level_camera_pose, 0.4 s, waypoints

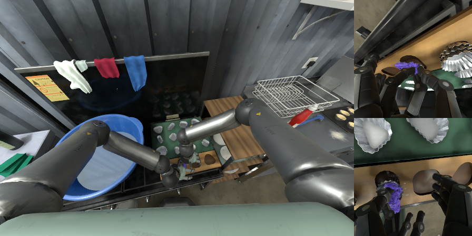R 84 780 269, 16 99 3, 97 -16 20, 84, tips 0 -52 144, 23 50 147, 0 51 147, -23 50 147. L 26 768 234, 23 86 45, -88 -1 47, 0, tips 0 17 145, 23 -77 145, 0 0 146, -23 -78 145. Base. Head -2 50. Camera 1518, 0 77 64, 100 0 0
R521695317516599503597484520084t500500500i500500500m500500500r500500500 L507692308523586545412499547000t500500500i500500500m500500500r500500500 B500500500 E500500

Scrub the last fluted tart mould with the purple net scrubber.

R521695317517598504596483520084t500500501 L506690308523586545412499547000t500486494i500501500m500520488
